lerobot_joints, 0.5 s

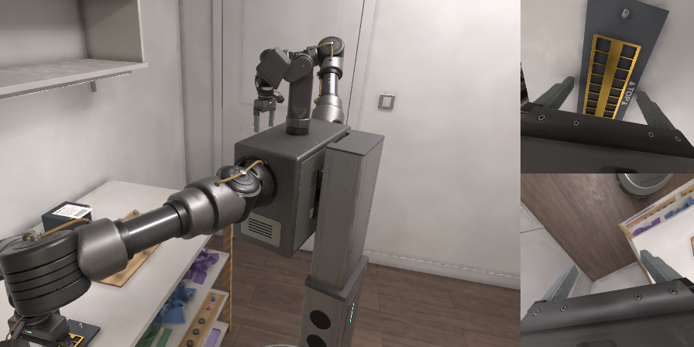R joints -18 135 23 113 -70 38 136, 419 -447 329, 0 0 -100, 0 100 0, 110. L joints 112 84 -134 104 -69 -3 36, 347 588 20, -1 0 -100, 95 30 -1, 110. Torso joints 704. Base. Camera -340 833 742, 47 -79 -39, -85 -53 4
{"right_j1.pos": -17.8, "right_j2.pos": 134.6, "right_j3.pos": 23.4, "right_j4.pos": 112.9, "right_j5.pos": -70.1, "right_j6.pos": 37.7, "right_j7.pos": 136.2, "right_grip.pos": 100, "left_j1.pos": 112.4, "left_j2.pos": 83.9, "left_j3.pos": -134.0, "left_j4.pos": 103.6, "left_j5.pos": -68.5, "left_j6.pos": -2.5, "left_j7.pos": 35.9, "left_grip.pos": 100, "t1.pos": 704.4, "forward.pos": 0.0, "left.pos": 0.0, "turn_left.pos": 0.0}

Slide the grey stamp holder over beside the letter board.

{"right_j1.pos": -17.8, "right_j2.pos": 134.6, "right_j3.pos": 23.4, "right_j4.pos": 112.9, "right_j5.pos": -70.1, "right_j6.pos": 37.7, "right_j7.pos": 136.2, "right_grip.pos": 100, "left_j1.pos": 105.9, "left_j2.pos": 84.3, "left_j3.pos": -127.8, "left_j4.pos": 103.4, "left_j5.pos": -68.4, "left_j6.pos": -3.3, "left_j7.pos": 35.6, "left_grip.pos": 75, "t1.pos": 704.4, "forward.pos": 0.0, "left.pos": 0.0, "turn_left.pos": 0.0}
